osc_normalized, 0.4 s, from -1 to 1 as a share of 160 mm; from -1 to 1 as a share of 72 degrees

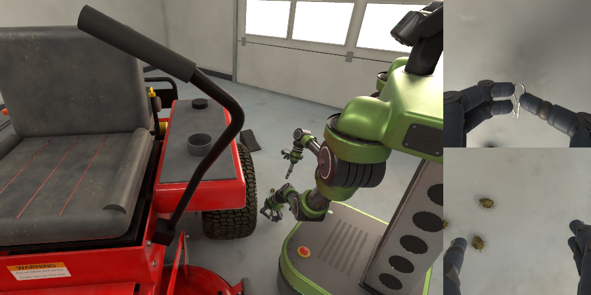R 509 -407 184, 37 -10 -93, 51 -81 29, 126, tips 0 -75 146, 12 74 147, -12 74 147. L 430 -117 22, 0 0 -100, 93 36 0, 6, tips 0 11 129, 12 -11 131, -12 -11 131. Camera -13 798 1145, 55 -63 -54, -76 -65 -1

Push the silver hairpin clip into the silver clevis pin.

[0.001, -0.001, 0.013, 0.000, 0.000, 0.000, -1.00, 0.000, 0.000, 0.000, 0.000, 0.000, 0.000, 0.000, 0.000, 0.000, -0.002, 0.002, 0.018, 0.000, 0.000, 0.000, 1.00, 0.000, 0.000, 0.000, 0.000, 0.000, 0.000, 0.000, 0.000, 0.000]
